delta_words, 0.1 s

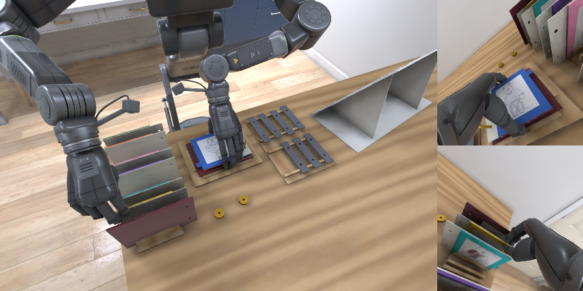R -197 440 182, 8 98 -19, 38 -20 -90, 0, tips 15 40 124, 25 54 125, 7 54 125, -10 41 60, -21 40 55. L -1 539 416, -5 100 -3, -37 1 93, 96, tips 16 13 121, 20 -113 120, 4 -119 121, -13 -111 120, -28 -105 102. Base. Camera 556, 0 79 62, 100 0 0

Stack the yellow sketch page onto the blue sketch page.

R right 1 up 9 near 1 tipaway 2 tipleft 1t503525489i497489495m498487493r500501497l500500498 L right 0 tipaway 0t500499500i500501500m500500500l500499500 B500500500
